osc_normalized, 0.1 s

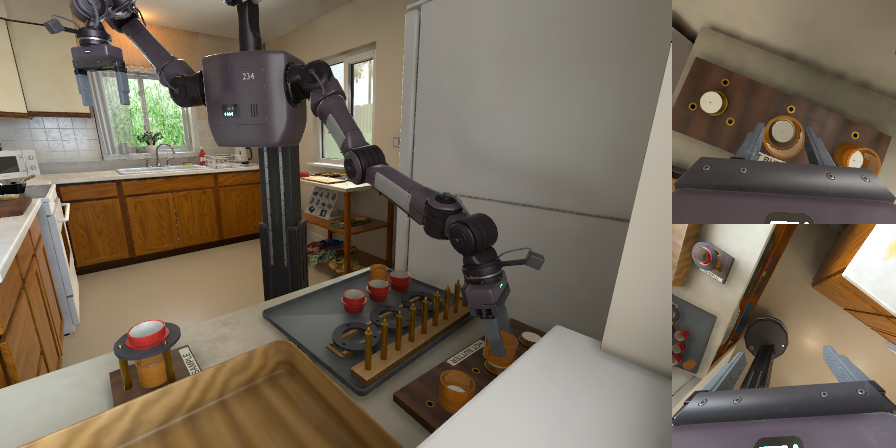R 374 -238 542, 0 0 -100, 0 -100 0, 110. L 460 707 79, 13 32 -94, 93 -36 1, 54. Base. Camera 1059 557 452, -93 -27 -26, -27 96 -1

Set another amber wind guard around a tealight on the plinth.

[0.000, 0.000, 0.000, 0.000, 0.000, 0.000, -1.00, -0.001, -0.002, -0.020, 0.028, -0.012, 0.000, 0.08, 0.000, 0.000, 0.000]
